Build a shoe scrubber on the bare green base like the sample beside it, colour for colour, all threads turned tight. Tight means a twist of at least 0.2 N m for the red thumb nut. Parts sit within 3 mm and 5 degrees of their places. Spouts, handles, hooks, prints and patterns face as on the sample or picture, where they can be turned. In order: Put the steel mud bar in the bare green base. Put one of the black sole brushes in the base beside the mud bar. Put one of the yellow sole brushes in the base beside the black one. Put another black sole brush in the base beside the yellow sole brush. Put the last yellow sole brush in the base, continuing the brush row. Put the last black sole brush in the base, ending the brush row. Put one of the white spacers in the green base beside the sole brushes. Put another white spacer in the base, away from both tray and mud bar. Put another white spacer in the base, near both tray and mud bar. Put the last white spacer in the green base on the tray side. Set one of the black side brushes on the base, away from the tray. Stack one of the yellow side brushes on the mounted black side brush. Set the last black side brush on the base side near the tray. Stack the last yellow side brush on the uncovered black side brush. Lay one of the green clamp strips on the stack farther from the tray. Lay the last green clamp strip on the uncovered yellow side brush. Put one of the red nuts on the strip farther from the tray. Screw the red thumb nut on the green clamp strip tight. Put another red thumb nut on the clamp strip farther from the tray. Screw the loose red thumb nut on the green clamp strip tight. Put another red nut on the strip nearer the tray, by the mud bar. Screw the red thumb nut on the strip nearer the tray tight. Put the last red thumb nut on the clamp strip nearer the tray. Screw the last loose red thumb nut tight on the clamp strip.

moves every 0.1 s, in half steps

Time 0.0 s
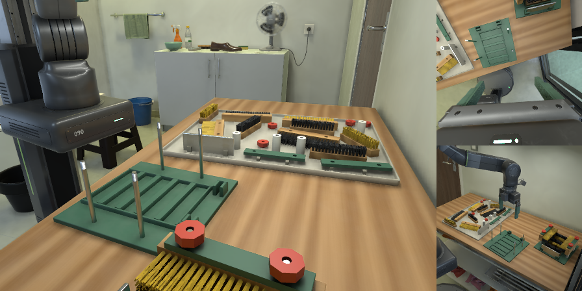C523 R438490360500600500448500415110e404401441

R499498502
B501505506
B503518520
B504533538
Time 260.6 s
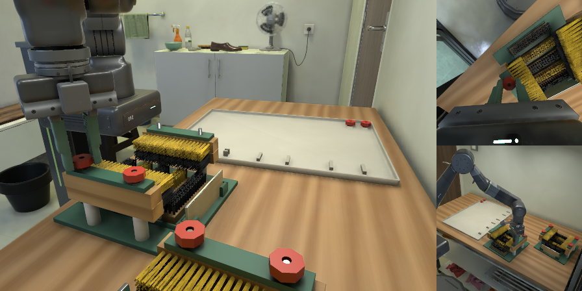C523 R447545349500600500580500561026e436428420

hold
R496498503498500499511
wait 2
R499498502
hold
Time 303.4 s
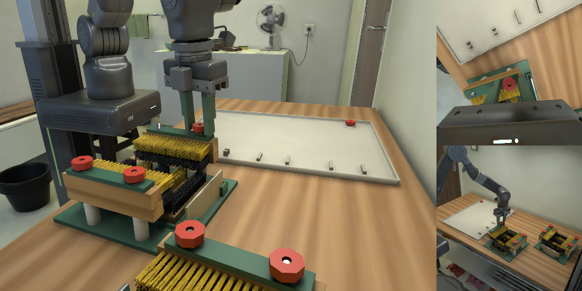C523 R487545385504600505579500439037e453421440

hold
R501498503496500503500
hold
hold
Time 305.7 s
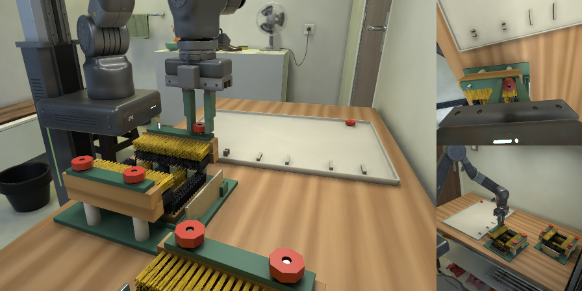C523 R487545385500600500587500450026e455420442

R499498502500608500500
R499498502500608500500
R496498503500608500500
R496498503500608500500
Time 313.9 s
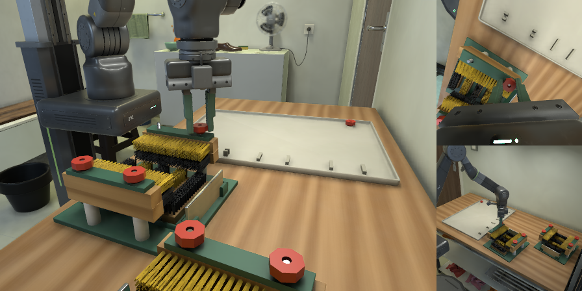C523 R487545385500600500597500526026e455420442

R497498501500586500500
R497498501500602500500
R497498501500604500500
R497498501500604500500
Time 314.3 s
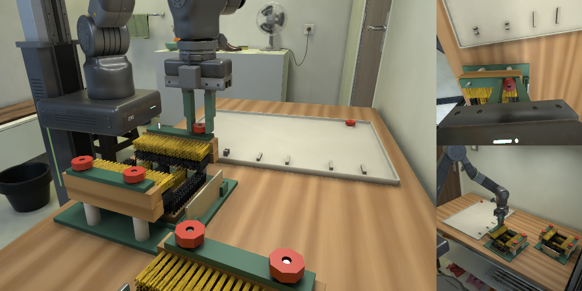C523 R487545385500600500590500457026e455420442

R497498501500604500500
R496498503500604500500
R496498503500604500500
R496498503500604500500
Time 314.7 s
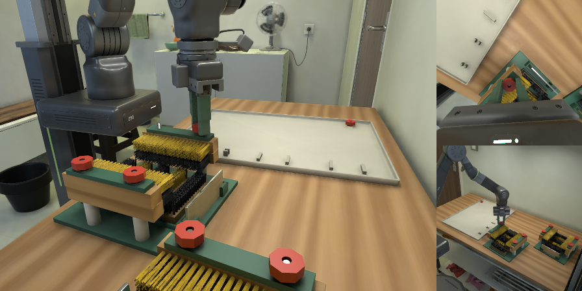C523 R487545385500600500533500406026e455420442

R495498502500604500500
R495498502500604500500
R496498505500604500500
R496498505500604500500
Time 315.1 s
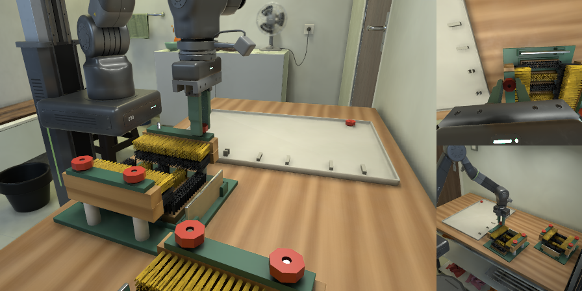C523 R487545385500600500457500410026e455420442

R496498505500604500500
R496498505500604500500
R496498505502604501500
R496498505502604501500
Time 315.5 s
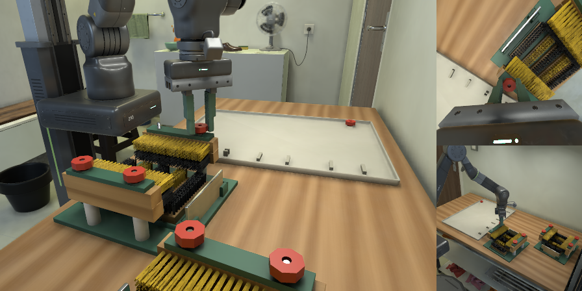C523 R487545385500600500406500467026e455420442

R497498505500604500500
R497498505501604498500
R497498505501604498500
R497498505501604498500
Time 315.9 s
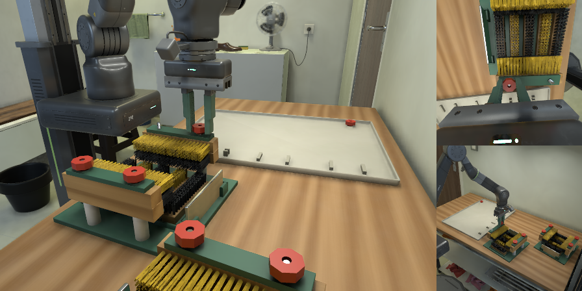C523 R487545385500600500410500543026e455420442

R497498505501604498500
R497498505501604498500
R500498504501604498500
R500498504501602498500
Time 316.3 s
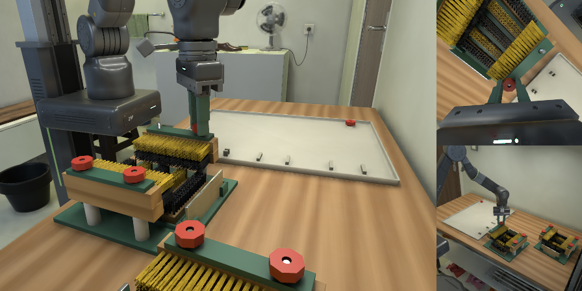C523 R487545385500600500467500594026e455420442

R500498504500602500500
R500498504500604500500
R500498504501596498500
R499498502501560498500
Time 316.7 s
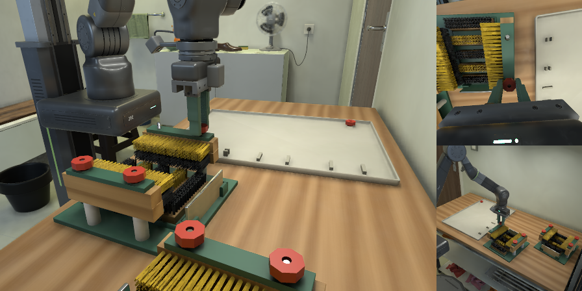C523 R487545385500600500541500591026e455421442

R499498502
hold
R499498502498500499500
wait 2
R499498502500500500511
hold
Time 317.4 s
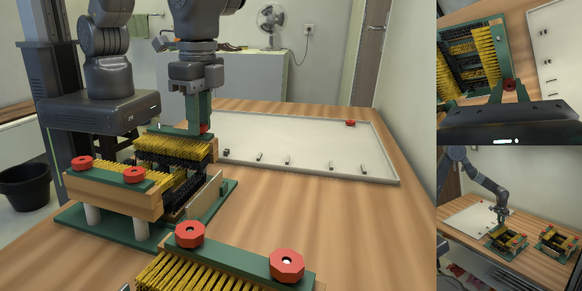C523 R487545385500600500549500587026e455421442

hold
hold
hold
hold
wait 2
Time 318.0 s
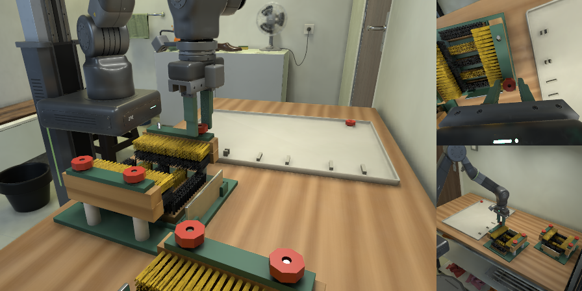C523 R487545385500600500549500587037e455421442

R498498504500456500500
R498498504500414500500
R499498502498400499500
R499498502499398497500
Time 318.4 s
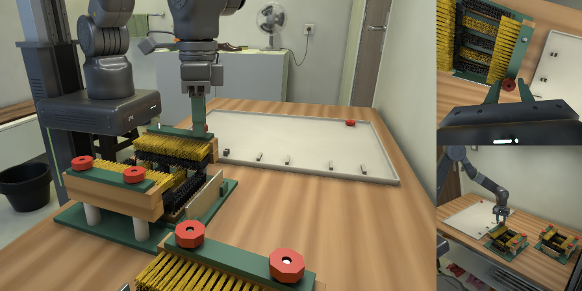C523 R487545385500600500490500600037e455420442

R499498502500396500500
R499498502500396500500
R499498502500398500500
R499498502500398500500
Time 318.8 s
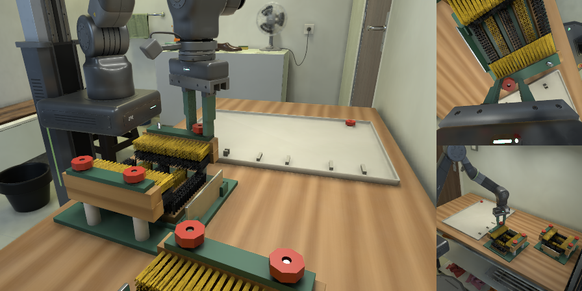C523 R487545385500600500423500563037e455420442

R499498502500398500500
R498498504500398500500
R496498503500396500500
R499498502500396500500
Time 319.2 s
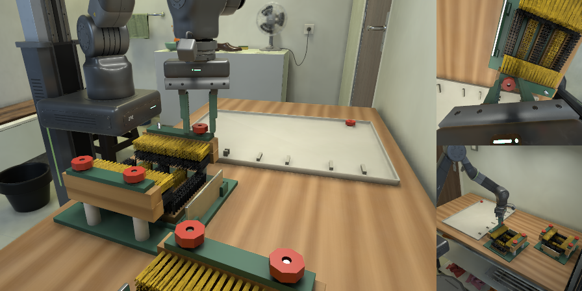C523 R487545385500600500401500489037e455420442

R499498502500398500500
R499500502498398499500
R499498502498398499500
R499498502500398500500
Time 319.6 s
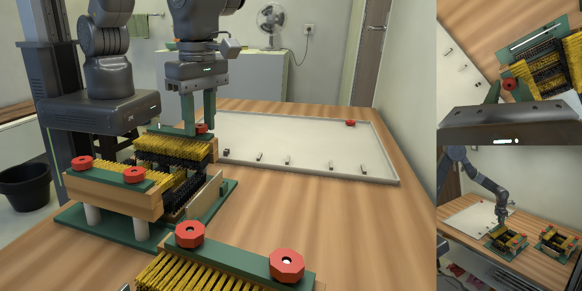C523 R487545385500600500437500423037e455420442

R499498502500398500500
R496498503500396500500
R496498503500396500500
R499498502498398499500
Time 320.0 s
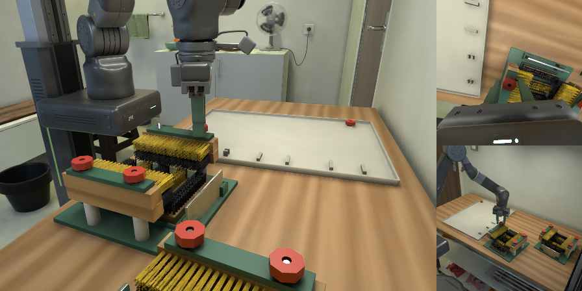C523 R487545385500600501501501400037e455421442

R499498502498398499500
R498498504500398500500
R499498502500398500500
R499498502498398499500
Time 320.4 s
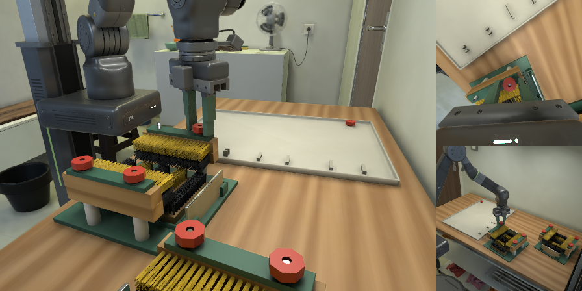C523 R487545385500600500577500437037e455421442

R499498502498396499500
R499498502500396500500
R499498502500398500500
R498498504498406499500
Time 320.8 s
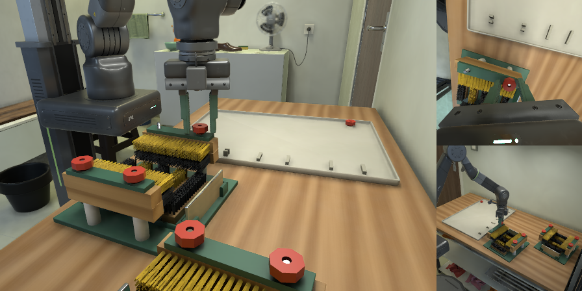C523 R487545385500600500600500509037e455421442

R498498504498440499500
hold
R497498501500498500500
R497498501500500500478
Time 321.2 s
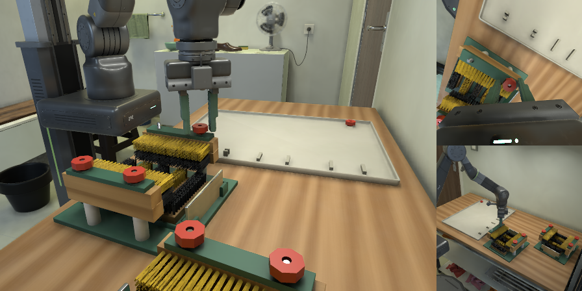C523 R487545385500600500596500527037e455420442

hold
hold
hold
hold
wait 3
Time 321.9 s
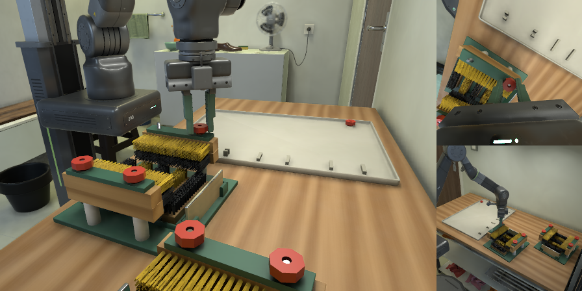C523 R487545385500600500596500527026e455420442

R499498502500544500500
R499500502500588500500
R497498501500602500500
R497498501500602500500
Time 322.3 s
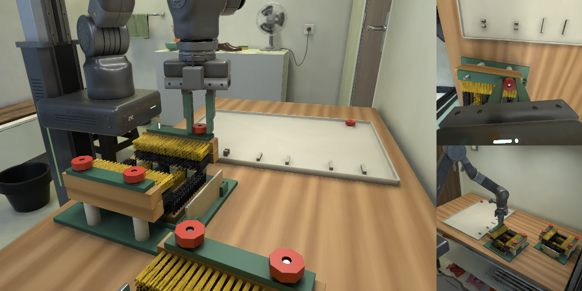C523 R487545385500600500597500475026e455420442

R496498503500604500500
R496498503500604500500
R496500503500602500500
R496500503500602500500
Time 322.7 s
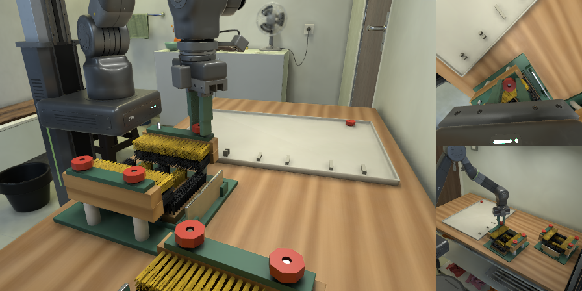C523 R487545385500600500551500414026e455420442

R496500503500604500500
R496500503500604500500
R496500503501602498500
R496498503501602498500
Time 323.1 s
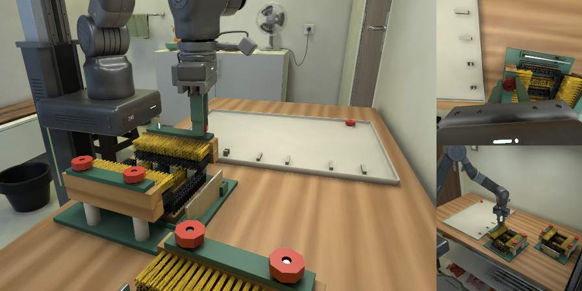C523 R487545385500600500475500403026e455421442

R496498503501604498500
R496498505501604498500
R496500505501602498500
R496500505500602500500
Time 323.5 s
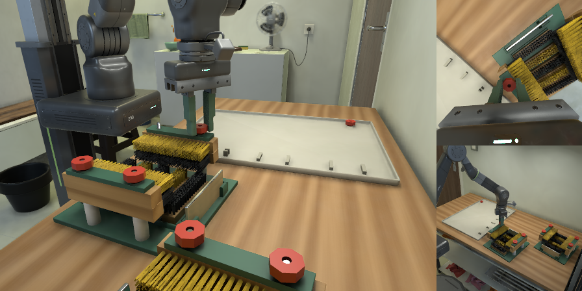C523 R487545385500600500414500449026e455421442

R497500505500604500500
R497500505500604500500
R497500505500604500500
R497498505500602500500
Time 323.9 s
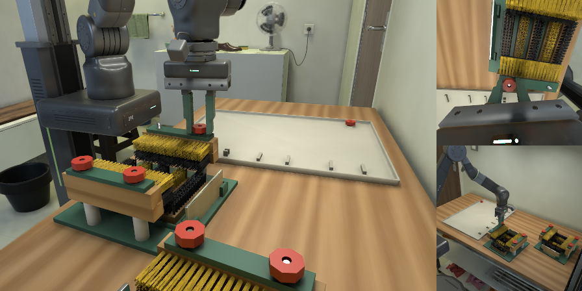C523 R487545385500600500401500516026e455421442

R498498504500602500500
R498500504500604500500
R498500504500604500500
R498500504500602500500
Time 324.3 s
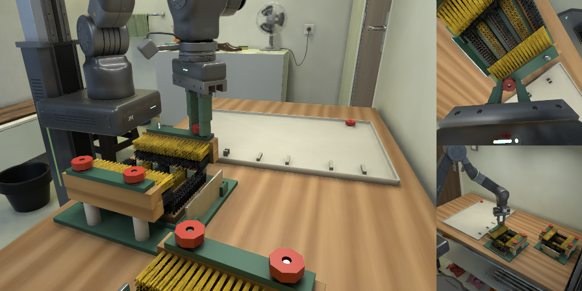C523 R487545385500600500450500587026e455421442

R498498504500602500500
R498498504500604500500
R498498504500604500500
R498498504500596500500
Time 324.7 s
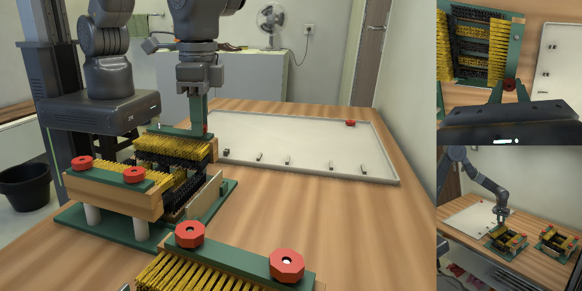C523 R487545385500600500517500599026e455421442

R498498504500558500500
R498498504500520500500
hold
hold
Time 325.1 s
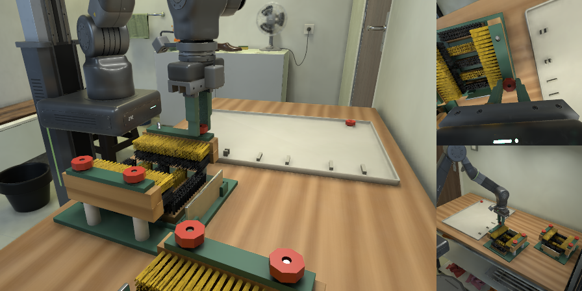C523 R487545385500600500550500586026e455421442

R499498502500498500511
hold
hold
hold
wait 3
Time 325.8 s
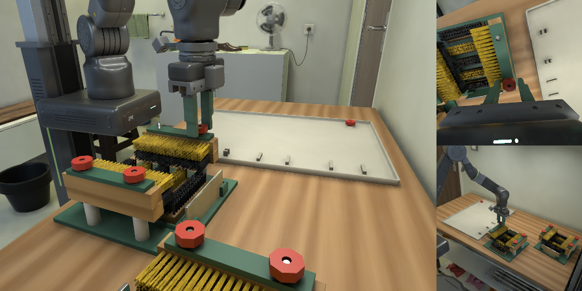C523 R487545385500600500550500587037e455421442

hold
R498498504498458499500
R498498504498414499500
R499498502500398500500
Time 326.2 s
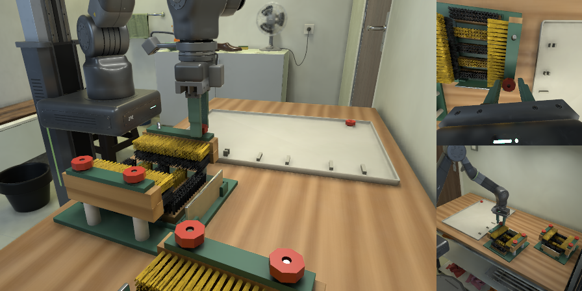C523 R487545385500600500511500599037e455420442

R499498502500398500500
R499500502500398500500
R499498502500396500500
R499498502500396500500
